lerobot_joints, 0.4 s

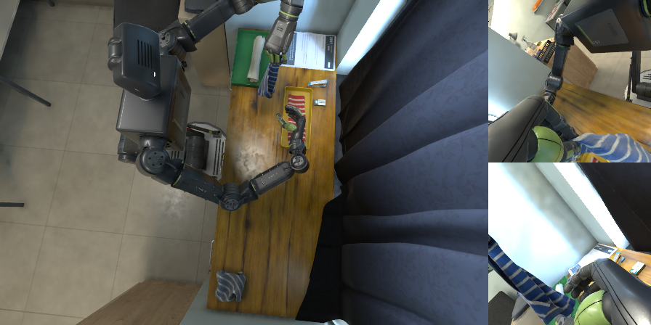R joints 58 19 -45 69 -57 70 -167, 493 40 1005, -70 69 -20, 70 71 0, 32, tips 15 23 124, 21 71 125, 4 71 125, -13 71 122, -27 73 109. L joints 101 38 -57 79 127 -109 -60, 429 163 1171, 13 -7 -99, 49 87 1, 0, tips 15 -39 125, 20 -50 125, 4 -48 126, -12 -47 122, -28 -49 109. Torso joints 355. Base. Camera 367 -360 1922, -2 20 -98, 100 8 0
{"right_j1.pos": 58.1, "right_j2.pos": 19.1, "right_j3.pos": -45.1, "right_j4.pos": 69.5, "right_j5.pos": -57.3, "right_j6.pos": 69.7, "right_j7.pos": -166.7, "right_grip.pos": 34, "right_thumb_x.pos": 14.8, "right_thumb_y.pos": 23.3, "right_thumb_z.pos": 124.4, "right_index_x.pos": 20.9, "right_index_y.pos": 70.5, "right_index_z.pos": 125.4, "right_middle_x.pos": 3.9, "right_middle_y.pos": 70.7, "right_middle_z.pos": 125.4, "right_ring_x.pos": -12.7, "right_ring_y.pos": 70.6, "right_ring_z.pos": 121.6, "right_little_x.pos": -27.4, "right_little_y.pos": 72.8, "right_little_z.pos": 109.3, "left_j1.pos": 101.3, "left_j2.pos": 37.6, "left_j3.pos": -56.5, "left_j4.pos": 78.7, "left_j5.pos": 127.1, "left_j6.pos": -108.7, "left_j7.pos": -59.5, "left_grip.pos": 0, "left_thumb_x.pos": 14.6, "left_thumb_y.pos": -39.1, "left_thumb_z.pos": 125.3, "left_index_x.pos": 20.4, "left_index_y.pos": -49.8, "left_index_z.pos": 125.4, "left_middle_x.pos": 4.0, "left_middle_y.pos": -47.5, "left_middle_z.pos": 125.5, "left_ring_x.pos": -12.0, "left_ring_y.pos": -47.4, "left_ring_z.pos": 122.0, "left_little_x.pos": -27.9, "left_little_y.pos": -49.3, "left_little_z.pos": 108.9, "t1.pos": 354.9, "forward.pos": 0.0, "left.pos": 0.0, "turn_left.pos": 0.0}

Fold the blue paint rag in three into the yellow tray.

{"right_j1.pos": 58.1, "right_j2.pos": 19.1, "right_j3.pos": -45.1, "right_j4.pos": 69.5, "right_j5.pos": -57.3, "right_j6.pos": 69.7, "right_j7.pos": -166.7, "right_grip.pos": 33, "right_thumb_x.pos": 14.6, "right_thumb_y.pos": 22.6, "right_thumb_z.pos": 124.4, "right_index_x.pos": 20.9, "right_index_y.pos": 70.5, "right_index_z.pos": 125.5, "right_middle_x.pos": 3.9, "right_middle_y.pos": 71.1, "right_middle_z.pos": 125.4, "right_ring_x.pos": -12.7, "right_ring_y.pos": 70.6, "right_ring_z.pos": 121.6, "right_little_x.pos": -27.2, "right_little_y.pos": 73.4, "right_little_z.pos": 109.3, "left_j1.pos": 101.3, "left_j2.pos": 37.5, "left_j3.pos": -56.5, "left_j4.pos": 78.6, "left_j5.pos": 127.1, "left_j6.pos": -108.8, "left_j7.pos": -59.5, "left_grip.pos": 0, "left_thumb_x.pos": 17.5, "left_thumb_y.pos": -64.3, "left_thumb_z.pos": 114.8, "left_index_x.pos": 19.4, "left_index_y.pos": -35.7, "left_index_z.pos": 119.7, "left_middle_x.pos": 4.6, "left_middle_y.pos": -41.5, "left_middle_z.pos": 122.3, "left_ring_x.pos": -12.0, "left_ring_y.pos": -47.4, "left_ring_z.pos": 122.0, "left_little_x.pos": -27.8, "left_little_y.pos": -49.2, "left_little_z.pos": 108.9, "t1.pos": 354.9, "forward.pos": 0.1, "left.pos": 0.0, "turn_left.pos": 0.0}
